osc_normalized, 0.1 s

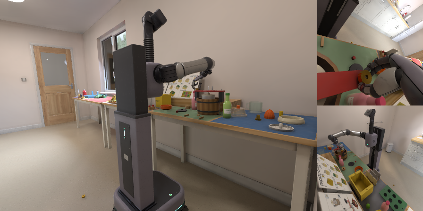R 521 -48 944, 0 0 -100, -67 74 0, 23, tips 12 21 104, 20 58 105, 5 56 105, -8 34 52. Base. Camera -587 -796 998, 66 74 -15, 74 -67 -3

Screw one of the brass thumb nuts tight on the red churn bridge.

[0.003, -0.007, -0.001, 0.003, 0.003, -0.348, 0.80, 0.003, 0.013, -0.007, 0.000, 0.000, 0.000, 0.000, -0.004, -0.007, 0.000, 0.000, 0.000, 0.000, 0.000, 0.000]
